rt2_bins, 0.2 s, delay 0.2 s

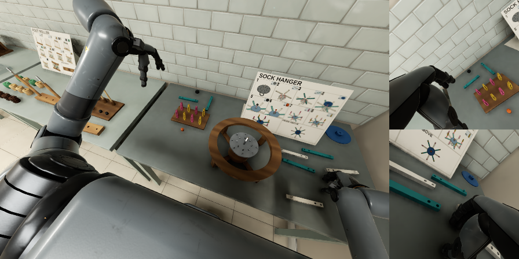R 462 -484 817, 4 -2 -100, 94 -33 4, 38, tips 17 16 123, 26 71 125, 6 71 125, -13 40 67. L 499 338 1158, 1 0 -100, -100 1 -1, 96, tips 17 13 122, 29 -106 123, 6 -107 125, -13 -40 67. Base. Camera 118 25 1446, 55 20 -81, 35 -94 0

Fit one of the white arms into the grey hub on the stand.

0 129 129 141 128 128 128 206 128 129 128 128 127 128 128 128 129 128 128 128 128 128 128 128 128 128 0 128 128 128 128 128 128 128 128 128 128 128 128 128 128 128
